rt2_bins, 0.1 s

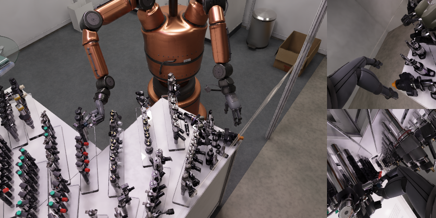R 644 -469 935, 63 -78 -7, 74 62 -26, 5, tips 13 26 105, 14 50 106, 6 38 54, -8 37 47. L 679 178 920, 17 5 -98, -94 -28 -17, 78, tips 12 6 104, 20 -85 105, 6 -84 105, -8 -34 55. Camera 1441 -177 1884, -66 4 -75, 10 99 -3

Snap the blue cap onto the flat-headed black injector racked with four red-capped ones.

0 128 128 128 128 128 128 255 127 124 129 128 132 129 128 128 128 128 128 128 128 128 128 128 128 128 7 128 128 128 128 128 128 128 128 128 128 128 128
